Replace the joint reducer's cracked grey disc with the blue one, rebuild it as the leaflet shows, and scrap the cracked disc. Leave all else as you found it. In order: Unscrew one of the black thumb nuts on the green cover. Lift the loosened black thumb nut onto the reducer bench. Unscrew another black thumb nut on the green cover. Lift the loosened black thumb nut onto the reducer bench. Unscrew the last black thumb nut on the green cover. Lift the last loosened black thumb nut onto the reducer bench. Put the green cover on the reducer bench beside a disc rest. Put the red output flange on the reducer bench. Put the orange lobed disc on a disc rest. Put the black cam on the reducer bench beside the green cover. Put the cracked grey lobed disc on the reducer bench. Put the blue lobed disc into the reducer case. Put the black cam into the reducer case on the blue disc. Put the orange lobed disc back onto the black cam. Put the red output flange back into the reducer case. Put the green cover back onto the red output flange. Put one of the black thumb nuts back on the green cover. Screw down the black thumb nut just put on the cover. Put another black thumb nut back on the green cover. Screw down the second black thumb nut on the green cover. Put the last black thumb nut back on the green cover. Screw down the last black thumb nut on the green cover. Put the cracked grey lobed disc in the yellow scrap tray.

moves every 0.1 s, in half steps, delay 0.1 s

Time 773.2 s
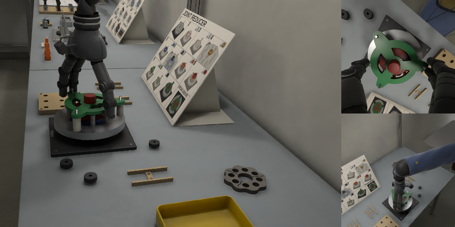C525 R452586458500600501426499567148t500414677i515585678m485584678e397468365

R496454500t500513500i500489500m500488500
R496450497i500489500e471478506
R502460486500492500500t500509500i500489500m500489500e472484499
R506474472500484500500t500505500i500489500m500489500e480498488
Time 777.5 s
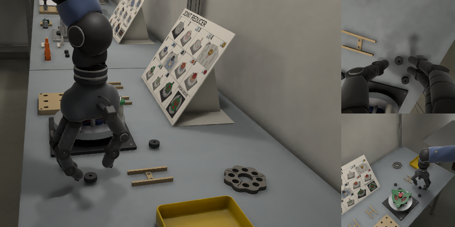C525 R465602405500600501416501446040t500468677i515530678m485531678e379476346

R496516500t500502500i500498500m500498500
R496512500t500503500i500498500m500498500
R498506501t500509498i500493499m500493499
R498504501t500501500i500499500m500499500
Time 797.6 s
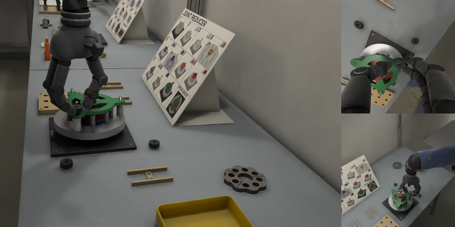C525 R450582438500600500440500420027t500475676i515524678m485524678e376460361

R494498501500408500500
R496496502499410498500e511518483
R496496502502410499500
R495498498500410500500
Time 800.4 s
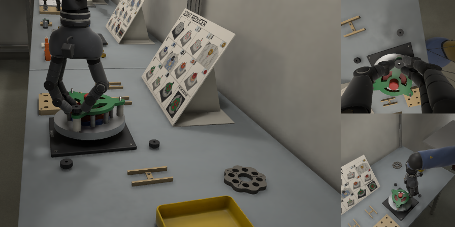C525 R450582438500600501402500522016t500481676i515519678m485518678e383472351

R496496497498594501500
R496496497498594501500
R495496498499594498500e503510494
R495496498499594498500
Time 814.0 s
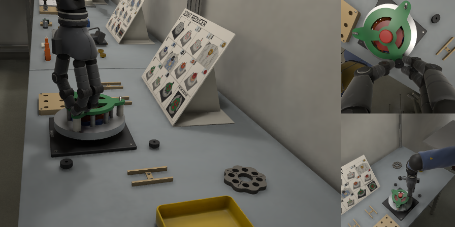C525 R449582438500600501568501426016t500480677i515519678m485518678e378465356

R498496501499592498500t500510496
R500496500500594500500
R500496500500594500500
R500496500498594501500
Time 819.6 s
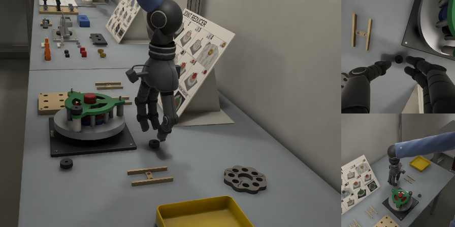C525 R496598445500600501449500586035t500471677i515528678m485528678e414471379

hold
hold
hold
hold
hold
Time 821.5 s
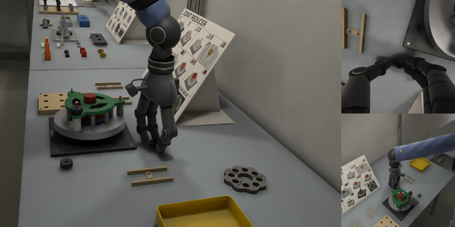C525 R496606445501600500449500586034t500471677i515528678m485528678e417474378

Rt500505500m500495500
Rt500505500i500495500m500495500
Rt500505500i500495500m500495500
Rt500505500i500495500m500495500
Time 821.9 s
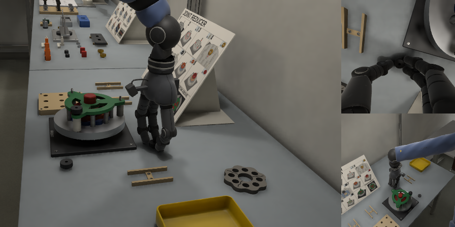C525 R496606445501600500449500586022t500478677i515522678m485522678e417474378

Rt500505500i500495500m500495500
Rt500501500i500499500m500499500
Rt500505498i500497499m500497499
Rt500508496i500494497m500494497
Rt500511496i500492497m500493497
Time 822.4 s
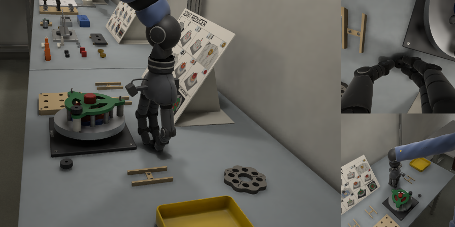C525 R496605445501600500449500586017t500480677i515520678m485519678e417474378

Rt500509496
Rt500510497i500492498m500493498
hold
hold
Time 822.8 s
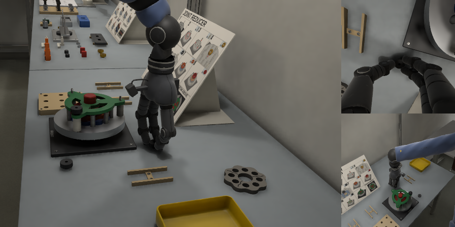C525 R496606445501600500449500586015t500481676i515520678m485518678e417474378

hold
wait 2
R496492502
R496484502
R497474499
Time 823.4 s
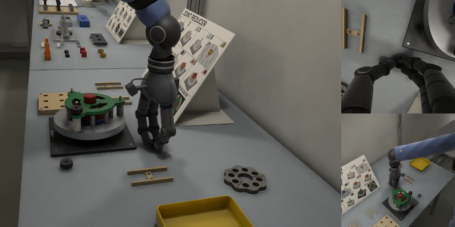C525 R496604445501600500449500586015t500481677i515520678m485518678e417473378

R497466499
R498468501
hold
R498494501
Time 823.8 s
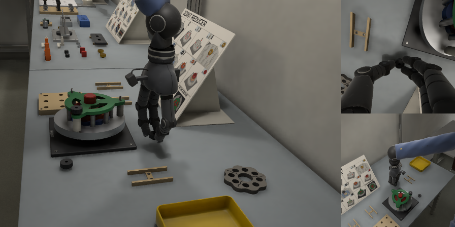C525 R496599445501600500449500586015t500481677i515520678m485518678e414471378

hold
hold
R494484501500474500500
R492468502500446500500
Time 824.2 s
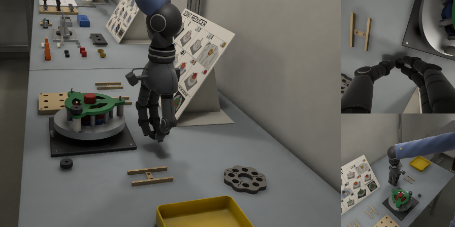C525 R496598445501600500442500582015t500481677i515520678m485518678e414470379

R488452504500434500500e487490498
R488440506501430502500e492508480
R487438505501426502500e489500488
R484438508500420500500i500491497e487494496
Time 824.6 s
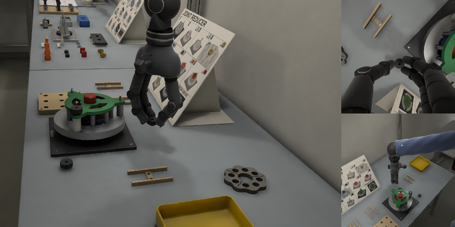C525 R494587445500600501409500541015t500481677i515520678m485518678e409468377

R474442511500416500500e485490497
R463450515498414501500e480484501
R454464520498412501500e488496490
R447476523501410502500e487498489
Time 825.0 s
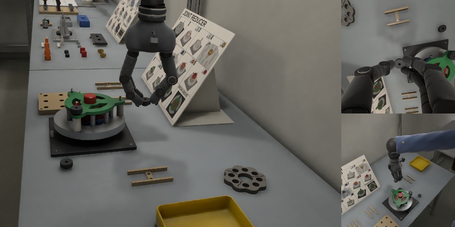C525 R486576449500600500403500476015t500481677i515520678m485518678e405465375

R444488522501410502500e479486499
R440492524500410500500e486498491
R440496527500408500500e497512481
R440496524501408502500e492504489
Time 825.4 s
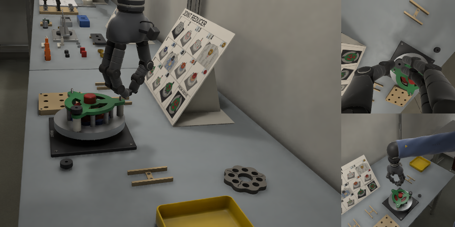C525 R474575454501600500441500419015t500481677i515520678m485518678e401464373

R440496524501410502500
R440494524501412502500e494504488
R439494525501410502500e504518478
R440496524501412502500e498512483
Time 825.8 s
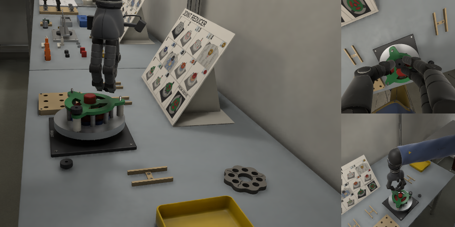C525 R461575460501600500507499400015t500481677i515520678m485518678e398464371

R442498523501418502500
R441496526500420500500
R440496527500424500500e489498492
R440500524501430502500e515526476
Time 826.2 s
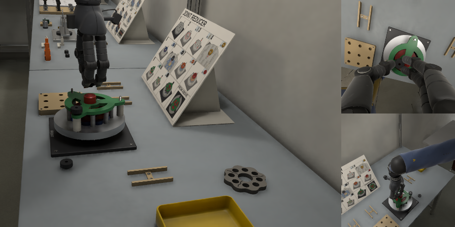C525 R448574465502600499564498423015t500481677i515520678m485518678e394462371

R448506521502438504500e521530475
R458510515502450504500e511516487
R472508512501472502500
R486508507
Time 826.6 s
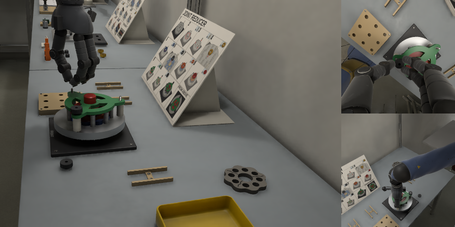C525 R439577469501600500587499451015t500481677i515520678m485518678e397465369

R495506503
R497504499
hold
hold
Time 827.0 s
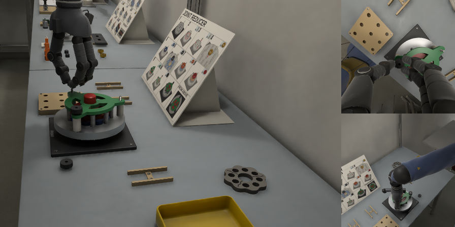C525 R439578469500600500587500451015t500481677i515520678m485518678e397465369

hold
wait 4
R495500503
R491502505
R492504502
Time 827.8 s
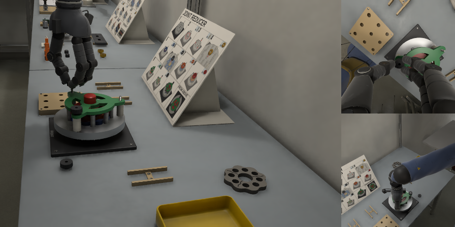C525 R438579469500600500587500451015t500481677i515520678m485518678e398465369

R496508500
R498510501
R498508501
R498504501
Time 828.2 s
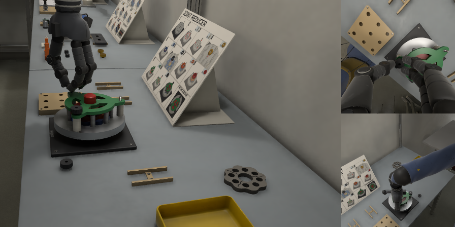C525 R438581469500600500587500451015t500481677i515520678m485518678e399466369

R498502501501506497500
R498500501501538497500
R499500503500574500500
R501500502500590500500
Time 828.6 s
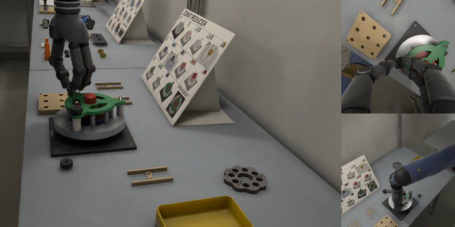C525 R438582470501600501570500429015t500481677i515519678m485518678e400467369

R501498502500594500500
R501498502500594500500
R503500501500592500500e512516494
R502500499500592500500
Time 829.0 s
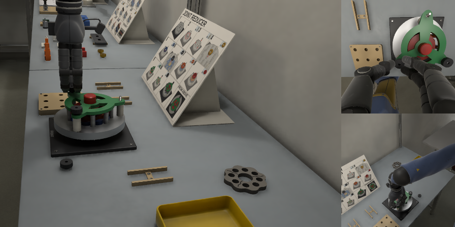C525 R439582470501600501506500400015t500481677i515519678m485518678e401468368

R502498499500592500500
R500498500499594498500
R499500498499594498500
R501500497500596500500
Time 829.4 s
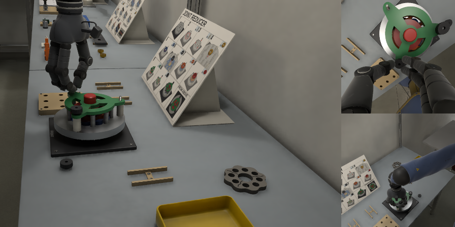C525 R440582470501600501440501420015t500481677i515519678m485518678e402469368

R501498497500596500500
R498498496500594500500e511516492
R498500496500592500500
R498500496500592500500
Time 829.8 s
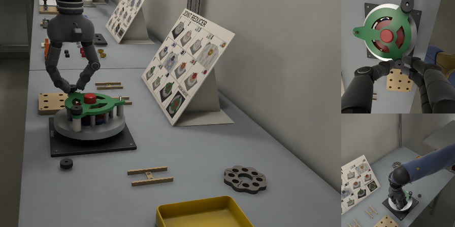C525 R440582469501600501402501480015t500481677i515519678m485518678e404472366

R496498497500592500500
R496498497498592501500
R496498497498592501500
R495498498500592500500e510518488
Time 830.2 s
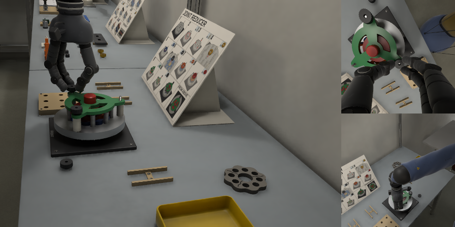C525 R440582469500600500413500549015t500481677i515519678m485518678e404472366

R494498497500592500500
R495498498500592500500
R493498499500592500500
R493498499500592500500
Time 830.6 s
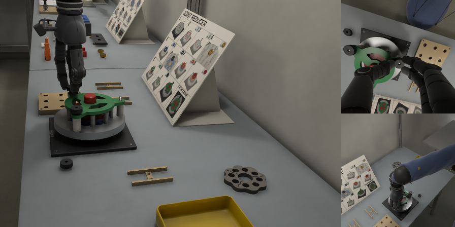C525 R440582468501600501465499594015t500481677i515519678m485518678e405474365

R494498501500592500500
R494498501500592500500
R494498501500592500500e510516493
R495498503500592500500
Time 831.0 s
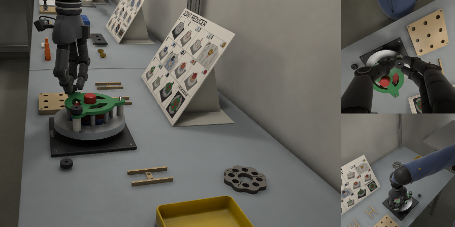C525 R439582468501600501535499594015t500481677i515519678m485518678e406476364

R495498503500592500500
R495498503500594500500
R495498503500592500500
R497498504500576500500t500506498i500495498m500497499
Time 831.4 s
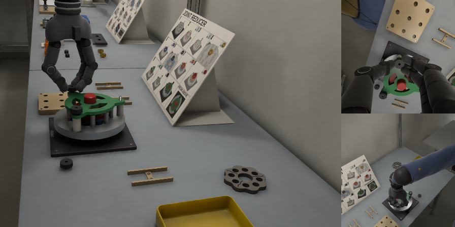C525 R439582469501600500587499549015t500481677i515519678m485518678e407476365

R496498502500540500500t500501500i500499500m500499500e498502496
Rt500499500i500501500m500501500e492496497
Rt500498500i500503500m500503500
Rt500496500i500504500m500504500
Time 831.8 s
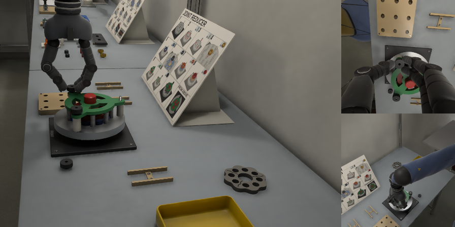C525 R438582469500600500595499532019t500479677i515521678m485520678e406474365

Rt500494500i500505500m500505500
R498498501m500505500
Rt500498500i500501500m500502500
R498498501500486500500e492494497
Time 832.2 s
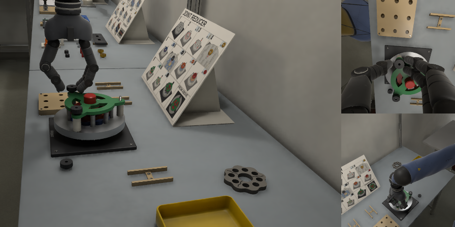C525 R439582469500600500595499533029t500474677i515525678m485525678e406475365

R498498501500448500500
R498498501500418500500e490492498
R500498500500408500500
R499498498502408499500t500500499
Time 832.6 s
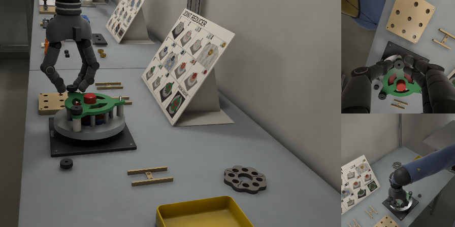C525 R439582469500600500565500576028t500474677i515525678m485525678e403471367

R499498498502406499500
R500498500500408500500
R501496502499408498500
R500496500499406498500
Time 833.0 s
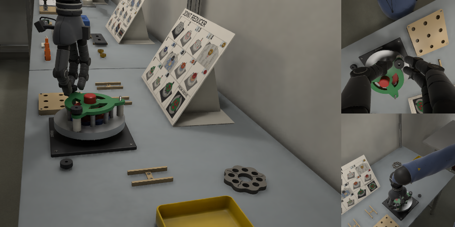C525 R440582469501600501499499600028t500474676i515525678m485524678e402471366

R498496501500408500500
R498496501500408500500
R499498503500406500500
R499498503500408500500
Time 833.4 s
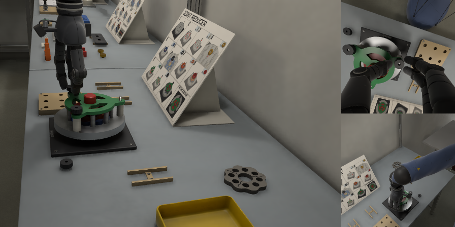C525 R440582469500600501434500575028t500474676i515525678m485524678e401469367

R499498503499408498500
R498496501499406498500
R496496502500408500500
R497496504500408500500
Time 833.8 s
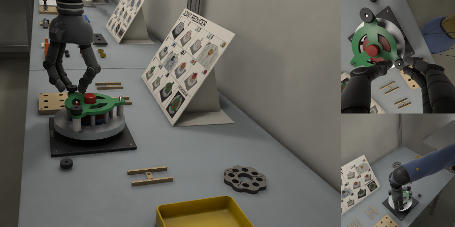C525 R440582469500600501401500513028t500474676i515525678m485524678e400467369

R497498504500408500500
R496498502500406500500
R496496502500406500500
R495496503500408500500
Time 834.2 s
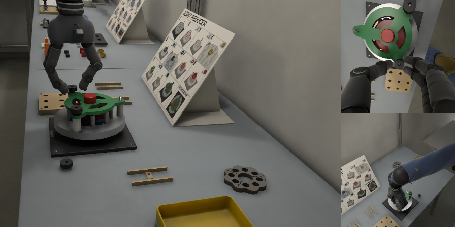C525 R440582470500600500417500445028t500474676i515525678m485524678e398465370

R495498503500408500500
R496498502502406499500
R496496502502408499500
R494496501500408500500
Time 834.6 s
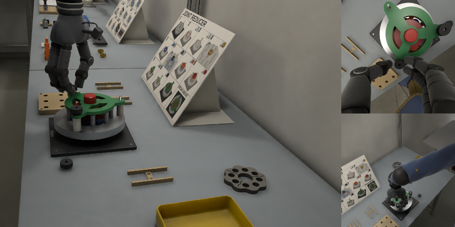C525 R440582470501600501473501404028t500474676i515525678m485524678e397463371

R494496501500406500500
R496498500500406500500
R495498498500408500500
R495498498500408500500
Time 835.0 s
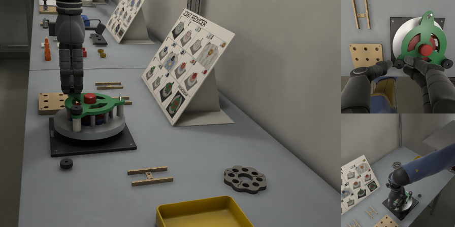C525 R439582470500600500543500410028t500474676i515525678m485524678e395461372

R496496500500408500500
R497496499500406500500t500504500i500494500m500495500e499502494
R497496499500408500500
R496498497500416500500t500504500m500494500
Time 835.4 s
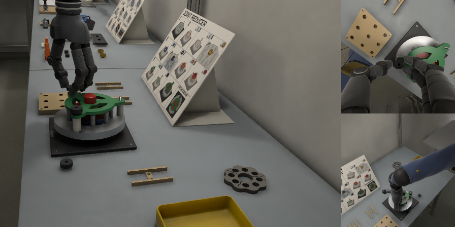C525 R439582469500600500591500460022t500477676i515521678m485521678e394461372

R496496500500452500500t500504501i500494500m500494500e507512487
R496496502500496500500t500504501i500499500m500494500e525530478
R498498501500540500500t500505500i500499499m500499499e532534479
R499498503500572500500t500503498i500496498m500496498
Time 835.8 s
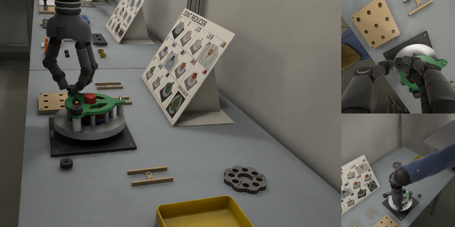C525 R439582469500600501595500467018t500479678i515520679m485518679e397465370

R497498504499588498500t500507497i500493498m500494498
R499498503499594498500t500510495i500491497m500491497
R499498503500592500500t500510496i500491497
R501498502500594500500t500510496
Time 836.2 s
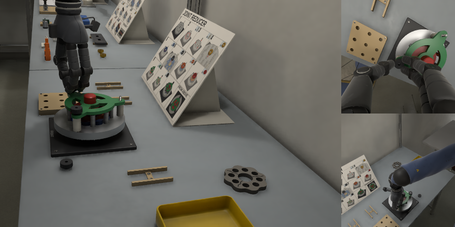C525 R439582470501600500552500414016t500480676i515518678m485517678e399466370

R501496502500594500500
R501496502500592500500e511518490
R501496502499592498500
R500496500499594498500
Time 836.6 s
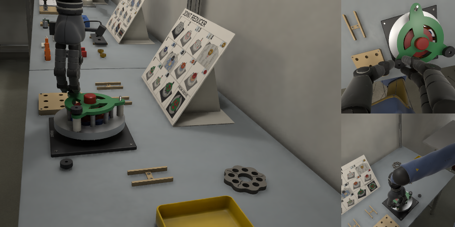C525 R439582470500600500483500401016t500480676i515518678m485517678e401468369

R500498500499594498500
R500498500500592500500
R500496500500592500500
R499496498500594500500
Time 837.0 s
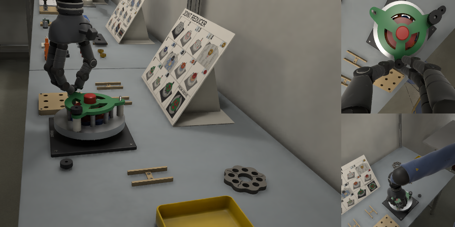C525 R440582470500600500423500437015t500480676i515518678m485517678e402469369

R499498498499594498500
R499498498499592498500
R499496498500590500500e497500495
R498496496500590500500
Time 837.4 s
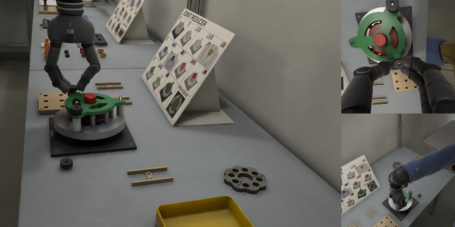C525 R440582469500600501400500503015t500480676i515518678m485518678e402469368

R496498497499590498500
R496498497499590498500
R496496497500592500500
R497498499500594500500
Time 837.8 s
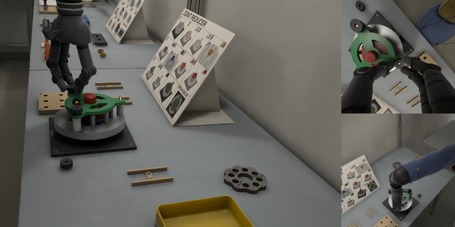C525 R440582469501600501425500567015t500480676i515518678m485518678e402470367

R496498500500594500500
R496496500500594500500
R496498500500592500500
R496498500500592500500
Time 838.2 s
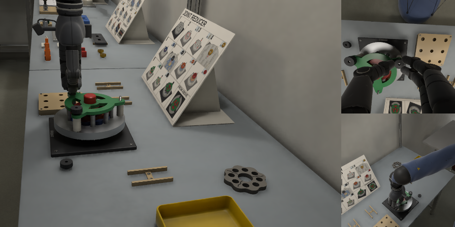C525 R439582468500600501488499599015t500480676i515518678m485517678e403472366

R496496500500592500500
R495498503500594500500
R495498503499592498500
R496496502499594498500e511514494
